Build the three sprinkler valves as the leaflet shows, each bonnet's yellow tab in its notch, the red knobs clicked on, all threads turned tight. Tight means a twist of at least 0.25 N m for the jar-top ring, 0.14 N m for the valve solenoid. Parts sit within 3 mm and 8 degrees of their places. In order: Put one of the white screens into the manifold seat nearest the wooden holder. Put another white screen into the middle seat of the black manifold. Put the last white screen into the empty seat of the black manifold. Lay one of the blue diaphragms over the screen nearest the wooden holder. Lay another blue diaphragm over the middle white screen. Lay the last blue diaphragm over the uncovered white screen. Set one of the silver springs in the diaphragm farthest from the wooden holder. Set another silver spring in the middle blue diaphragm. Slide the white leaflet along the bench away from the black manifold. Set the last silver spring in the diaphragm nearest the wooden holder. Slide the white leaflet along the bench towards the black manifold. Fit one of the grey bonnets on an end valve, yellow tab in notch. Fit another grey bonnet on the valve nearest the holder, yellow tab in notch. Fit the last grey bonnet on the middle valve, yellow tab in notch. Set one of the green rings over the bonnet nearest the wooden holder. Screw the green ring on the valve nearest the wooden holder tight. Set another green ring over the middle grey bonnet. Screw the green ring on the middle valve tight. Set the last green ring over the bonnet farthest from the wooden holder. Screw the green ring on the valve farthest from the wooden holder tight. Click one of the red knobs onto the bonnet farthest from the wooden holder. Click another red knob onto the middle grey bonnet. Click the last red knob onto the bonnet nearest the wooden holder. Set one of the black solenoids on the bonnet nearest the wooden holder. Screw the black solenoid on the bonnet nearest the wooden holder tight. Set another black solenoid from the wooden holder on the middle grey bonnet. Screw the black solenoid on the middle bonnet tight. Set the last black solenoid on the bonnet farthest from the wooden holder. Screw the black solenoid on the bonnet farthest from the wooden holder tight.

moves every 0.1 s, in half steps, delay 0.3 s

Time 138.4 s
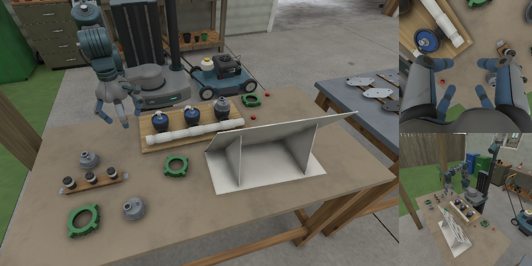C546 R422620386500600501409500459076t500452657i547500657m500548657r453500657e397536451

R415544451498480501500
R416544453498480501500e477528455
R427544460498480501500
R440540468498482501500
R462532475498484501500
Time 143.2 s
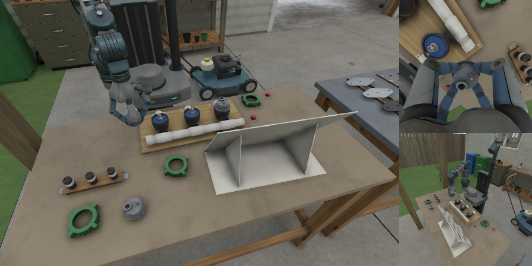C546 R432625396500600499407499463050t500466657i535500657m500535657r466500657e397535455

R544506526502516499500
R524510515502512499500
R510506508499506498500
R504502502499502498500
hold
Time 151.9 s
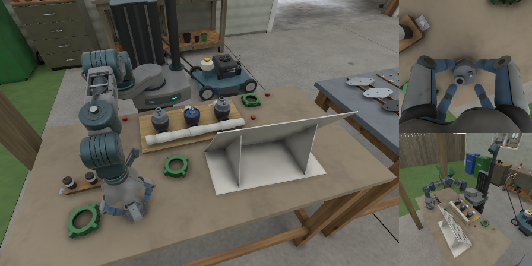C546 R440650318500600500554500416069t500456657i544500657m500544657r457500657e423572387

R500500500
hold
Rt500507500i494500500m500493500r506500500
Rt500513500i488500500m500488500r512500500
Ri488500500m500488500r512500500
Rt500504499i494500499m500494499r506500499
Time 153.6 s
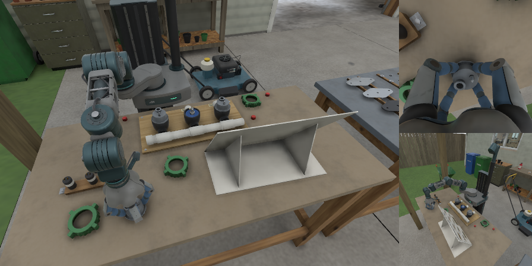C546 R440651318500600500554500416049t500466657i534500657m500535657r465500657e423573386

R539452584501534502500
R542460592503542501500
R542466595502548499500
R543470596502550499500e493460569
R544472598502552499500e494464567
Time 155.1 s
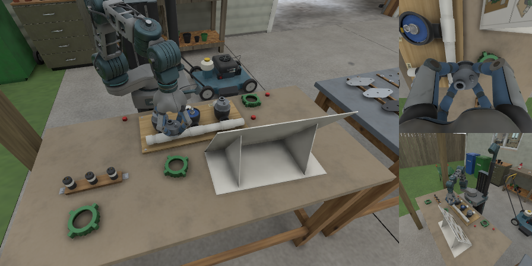C546 R470626384500600499446499416049t500466657i533500657m500535657r465500657e420542432

R539498587502538499500
R533500574502532499500
R524504551502524499500
R514508529502516499500
R506506513i485500495m499482493r518500493e506506506
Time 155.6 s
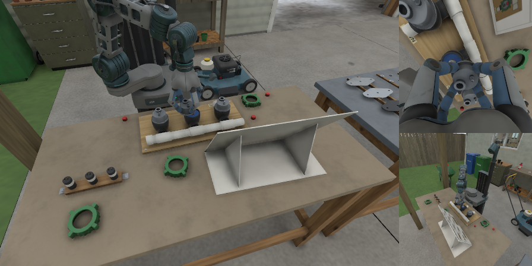C546 R482624410500600500416500446049t500466657i533500657m500535657r465500657e420539441

hold
R498500501500500500500
hold
Rm499482493
R500500500m499482493
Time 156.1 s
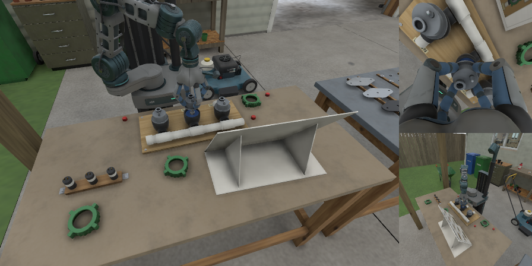C546 R486625418500600500409500458049t500466657i534500657m500535657r465500657e421539443

R502512499500498500500m499482493
R502524499m499482493
R502530499500496500500m499482493
R502532499m499482493
R502528499500498500500m499482493
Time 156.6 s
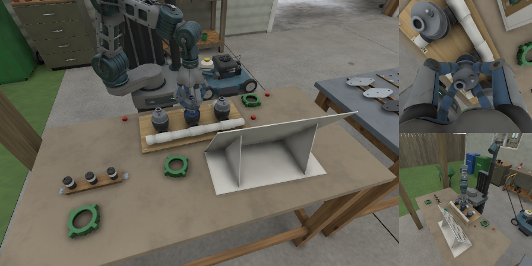C546 R486627417500600500410500457049t500466657i534500657m500535657r465500657e422539443

R499522498500498500500m499482493
R499514498m499482493
R500510500m498482493
Rm498482493
Rm498481493
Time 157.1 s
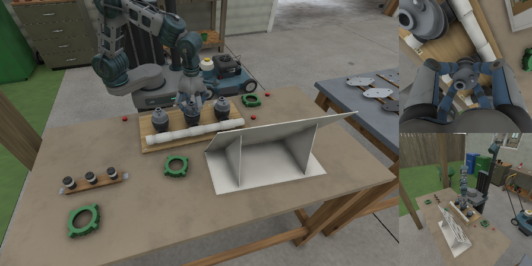C546 R486634417500600500411500455049t500467657i534500657m500535657r465500657e424541442

Rm498481493
Rm498481493
Rm498481493
R500504500m498481493
R501500502m498481493
R501500502500500500500m498481493
Rm498481493
Rm498481493
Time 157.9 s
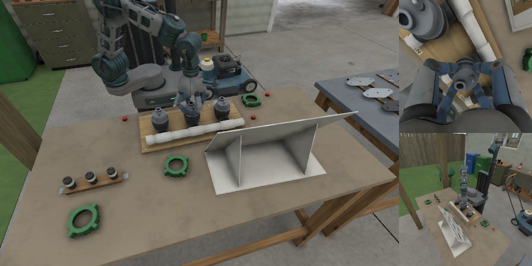C546 R486634417500600501411500455049t500467657i534500657m500535657r465500657e424541441

Rm498481493
Rm498481493
R500502500500498500500m498481493
R500502500500494500500m498481493
R500502500500494500500m498481493
R502502499500494500500m498481493
R503500501500494500500m498481493
Rm498481493
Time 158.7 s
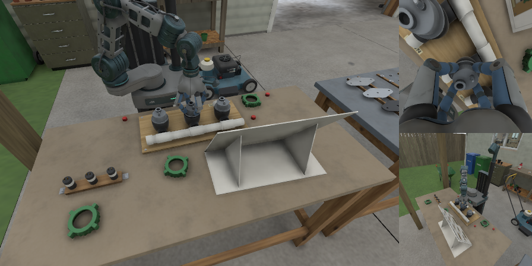C546 R486634417500600501411500454049t500467657i534500657m500535657r465500657e424541441

R501502502500500500500m498481493
R501502502500504500500m498481493
R503502501500508500500m498481493
R503502501500508500500m498481493
R502502499500506500500m498481493
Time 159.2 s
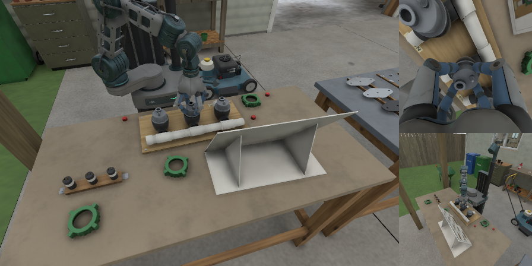C546 R486634417500600501413500451049t500467657i534500657m500535657r465500657e424541441

R502502499500506500500m498481493
R503502501500506500500m498481492
R503502501500506500500m498481493
R503502501500506500500m498481493
Rm498481493
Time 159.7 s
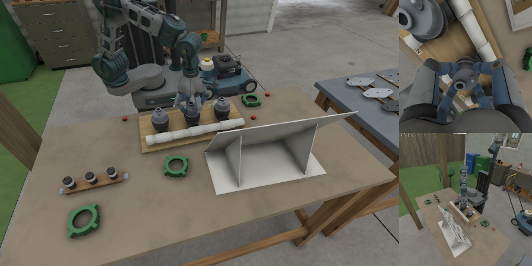C546 R486634417500600501410500456049t500467657i534500657m500535657r465500657e424541441

Rm498481493
R503500501499496498500m498481493
R503502501499492498500m498481493
R503502501502492499500m498481493
Rm498481493
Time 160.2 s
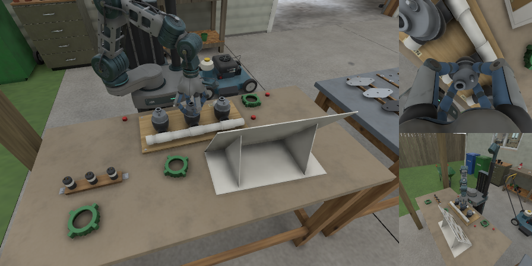C546 R486635417499600501409500459049t500467657i534500657m500535657r465500657e425541441

Rm498481493
Rm498481493
Rm498481493
R500500500500500500500t500508497i488500496m499486495r513500495
R503498501t500503499i496500499m499495499r505500499
Rt500499500i501500500m500501500r499500500
R503498501t500497500i503500500m500503500r497500500
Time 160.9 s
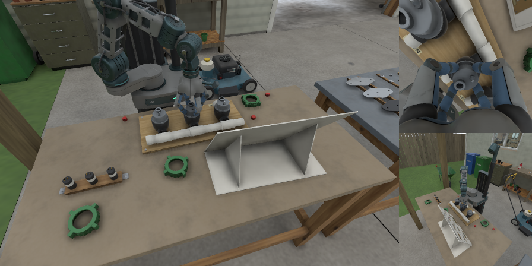C546 R486635417500600501411500455049t500467657i534500657m500535657r465500657e425541441

R503494501t500495500i505500500m500505500r495500500
R503488501t500483500i517500500m500517500r483500500
R499478498499498498500t500474500i526500500m500530499r475500500
R497460492499484498500t500479500m500521499r480500500
R495446482500468500500i513500500m500511500
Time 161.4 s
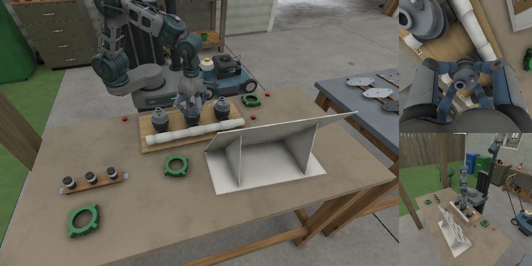C546 R486634417500600501411500455057t500463657i537500657m500539657r462500657e425541441

R489446459500452500500m500501500
R485458438500436500500
R480478424500420500500
R480498417500406500500
R480512417500400500500
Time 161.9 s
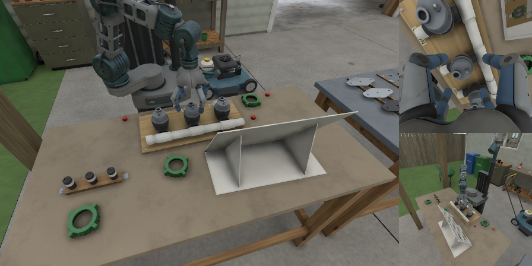C546 R485624413501600501423501436106t500438657i562500657m500563657r439500657e421539441

R479520418498400501500
R480526420497400499500
R481532421499400498500
R481536421499400498500e516528456
R480538424497400499500e515528458
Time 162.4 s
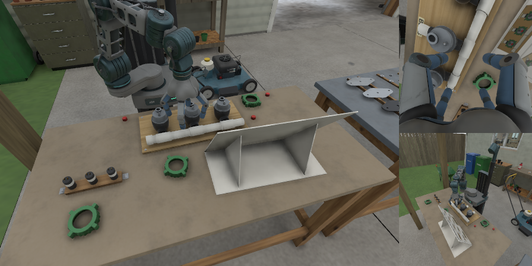C546 R480623391500600502497502400106t500438657i562500657m500563657r438500657e424541432

R480542427497404499500e516528456
R484544429497412499500e514530457
R487544437497424499500
R489540452497438499500
R494532470497454499500
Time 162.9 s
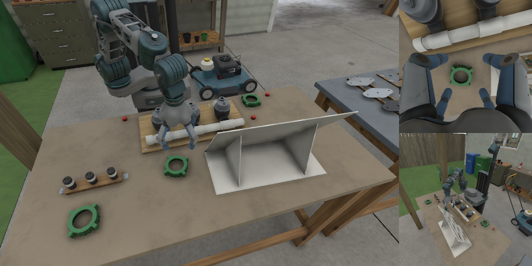C546 R474632370500600502579501438106t500438657i562500657m500563657r438500657e428547420

R496522483497470499500
R498510494498486501500
R499504498
hold
R500500500500500500500
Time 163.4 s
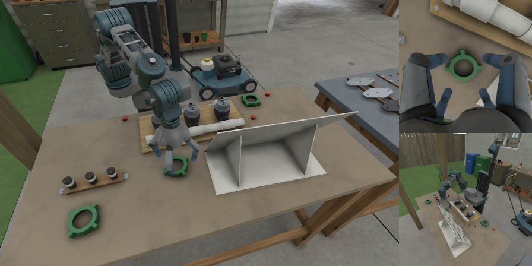C546 R472642359500600501599500486106t500438657i562500657m500563657r438500657e430553412

hold
R500504500t500501500i499500500m500499500r501500500
R498518501t500505500i494500500m500493500r507500500
R498534501t500503500i497500500m500497500r502500500
R500544500t500505500i492500500m500492500r508500500
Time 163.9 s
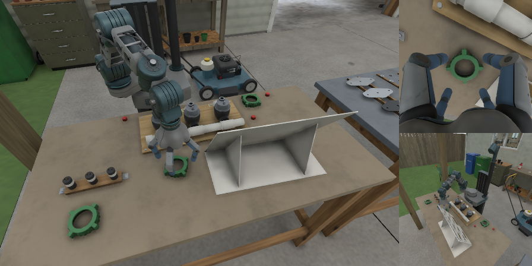C546 R472642358500600501599500488106t500438657i562500657m500563657r438500657e431553412

R500544500t500499500i501500500m500501500r499500500
R499534498t500499500
R497520499i503500500m500503500
R500508500
hold
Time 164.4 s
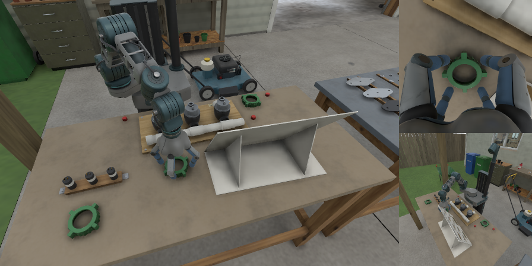C546 R471652358500600501599501488096t500442657i557500658m500557657r443500657e432556410

R500500500
hold
Rt500506500i494500500m500494500r506500500
Rt500512500i488500500m500488500r512500500
Rt500512500i488500500m500488500r512500500
Rt500501500i497500500m500497500r503500500
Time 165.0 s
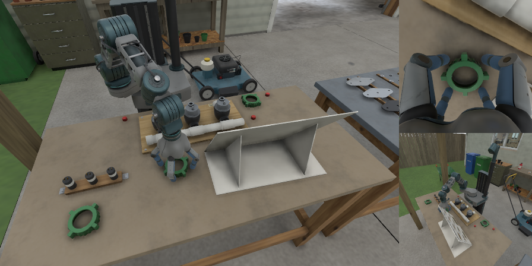C546 R471654358500600501599500488099t500441657i559500658m500559657r441500657e432557409

Rt500503499i493500498m500492498r508500498
Rt500509498i485500497m500485497r515500497
Rt500511498i482500496m500482496r518500496
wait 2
R500486500
R498470501
R497450507
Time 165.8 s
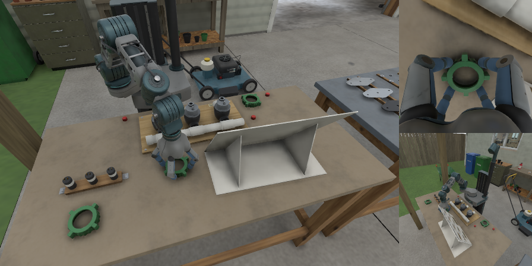C546 R471654358500600501599500488081t500450657i550500657m500550657r450500657e432557409

R496436515500498500500
R489428534500488500500
R480428552500474500500
R474434565500460500500
R471442572501448502500
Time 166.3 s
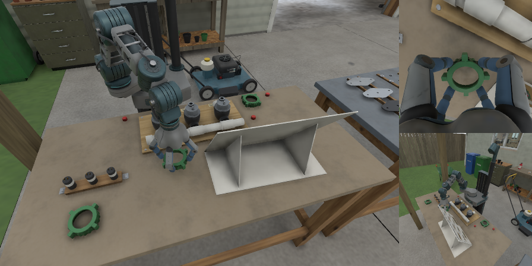C546 R470642361500600500599500490081t500450657i550500657m500550657r450500657e430552413

R470450578501434502500
R470456580501422502500
R467462584503418501500
R467468584503418501500
R467476587501422502500
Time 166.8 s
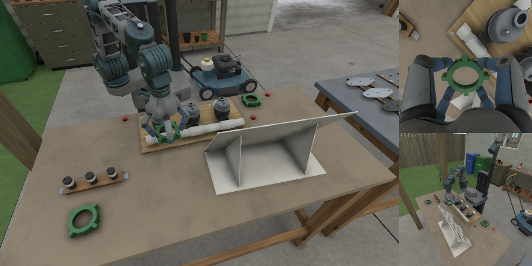C546 R463626379500600499593500536081t500450657i550500657m500550657r450500657e419542430

R467488587501426502500
R471508575503438501500
R478524558503450501500e475498538
R487528535501462502500
R494524516500474500500
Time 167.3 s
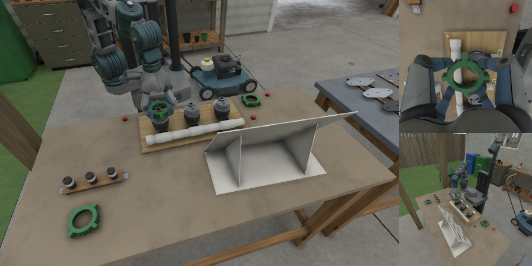C546 R454620402500600499546501589081t500450657i550500657m500550657r450500657e404536448

R498516501502488499500
hold
hold
hold
R502512499500488500500
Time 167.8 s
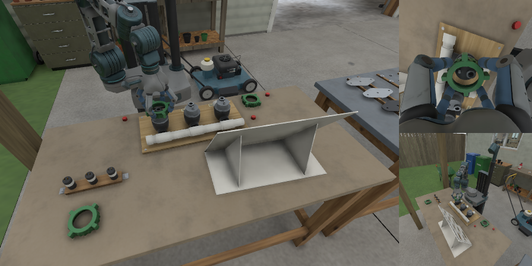C546 R452626408500600500522500598081t500450657i550500657m500550657r450500657e401536453

R503524501498474501500
R503532501498468501500
R500532500498468501500
R498528501498472501500
R498522501498478501500
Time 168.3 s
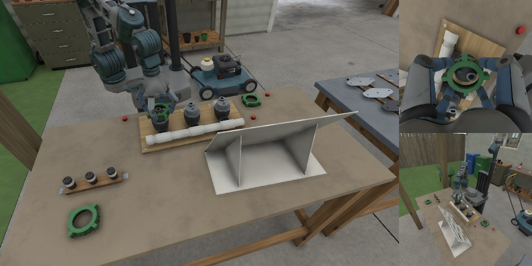C546 R452629408499600499510501600081t500450657i550500657m500550657r450500657e402536452

R500516500500484500500
R502510499500490500500
hold
hold
R503502501i483499496r515499497
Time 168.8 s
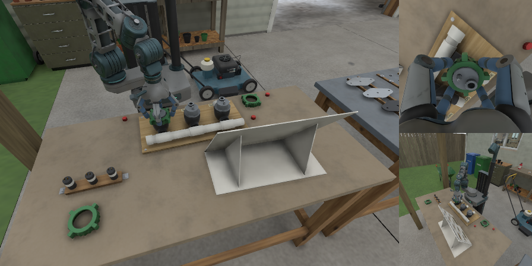C546 R452636408499600499488501599081t500450657i550500657m500550657r450500657e404536450

Ri483499496r515499497
R503502501500504500500i482499496m500484497r515499497
R503502501500532500500i482499496r515499497
R503502501500564500500i482499497r515499497
R503502501500590500500t500510498i482499497r515499497
R503502501501608502500i482499496r515499497
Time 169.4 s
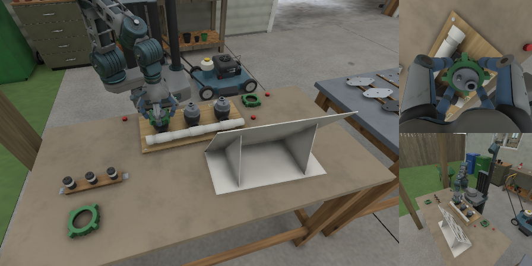C546 R452636408499600498488501599081t500450657i551500657m500550657r451500657e404536450

R504502502501616502500i482498496r515498497e508506502
R504502502500616500500i482498496r515498497
R502504503500616500500i482498496r515498497
R504504502502616499500i483498496r515498497
R504502502502616499500i483498496r515498497
